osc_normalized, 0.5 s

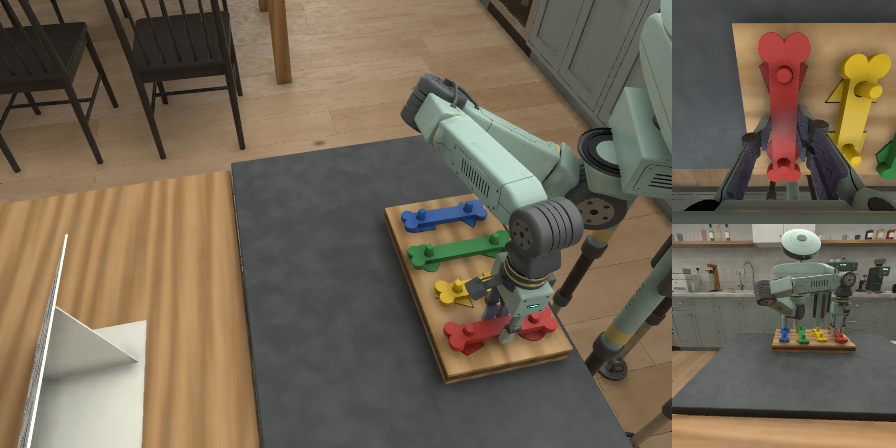R 390 304 69, 0 0 -100, 41 -91 0, 30. Base. Camera 555 789 822, 15 -64 -75, -98 -22 -1

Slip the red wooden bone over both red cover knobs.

[-0.002, 0.000, -0.049, 0.000, 0.000, 0.000, 0.32, 0.000, 0.000, 0.000]
